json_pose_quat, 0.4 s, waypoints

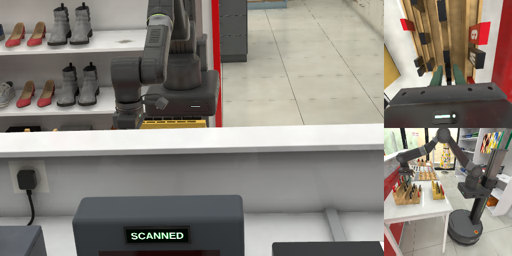R 726 -52 116, 0 0 -100, 100 -3 0, 26. Base. Camera 2020 252 751, -91 -10 -40, -9 99 -5
{"arm": {"position": [0.726, -0.052, 0.116], "rotation": [0.000, -0.716, -0.698, 0.001], "gripper": 0.026}, "base": [0.000, 0.000, 0.000]}

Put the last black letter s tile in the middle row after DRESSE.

{"arm": {"position": [0.726, -0.053, 0.121], "rotation": [-0.001, -0.716, -0.698, 0.000], "gripper": 0.007}}
